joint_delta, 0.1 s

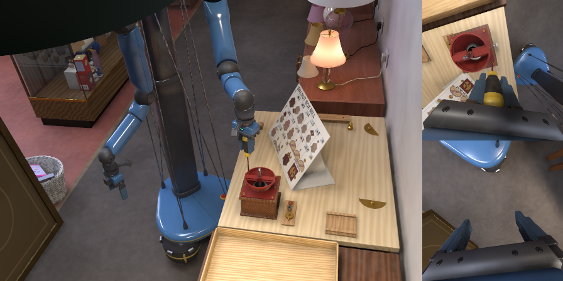R joints 78 -10 71 0 -62 0, 132 -449 726, 0 0 -100, 98 22 0, 94. L joints -23 36 71 0 -107 132, 592 -7 1055, 0 0 -100, -95 -32 0, 30. Torso joints 831. Base. Camera 1664 -728 2111, -70 37 -61, 53 84 -10

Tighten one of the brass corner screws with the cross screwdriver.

R498501499499500502500 L501502487500510409470 B500500500
